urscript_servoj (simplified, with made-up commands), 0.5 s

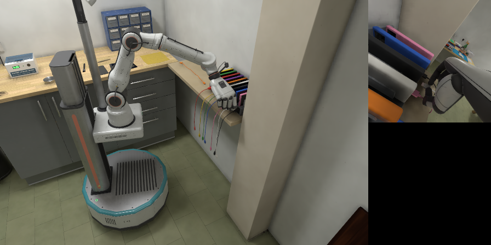R joints 7 17 98 -60 58 75, 682 -183 926, 13 -1 -99, 33 -94 5, 1, tips 25 50 155, 26 81 157, 9 64 89, -15 61 80, -31 59 72. Torso joints 392. Base. Camera 241 -1273 1728, 13 78 -61, 98 -18 -1
servoj([0.1190, 0.2883, 1.7078, -1.0477, 1.0117, 1.3162])
rq_move(253)
set_thumb([0.025, 0.050, 0.155])
set_index([0.026, 0.081, 0.157])
set_middle([0.009, 0.064, 0.089])
set_ring([-0.015, 0.061, 0.080])
set_little([-0.031, 0.059, 0.072])
set_torso([0.392])
set_base([0.000, 0.000, 0.0000])

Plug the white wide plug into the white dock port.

servoj([0.1200, 0.2768, 1.7276, -1.0431, 0.9767, 1.3448])
rq_move(254)
set_thumb([0.026, 0.058, 0.152])
set_index([0.027, 0.074, 0.153])
set_ring([-0.015, 0.061, 0.079])
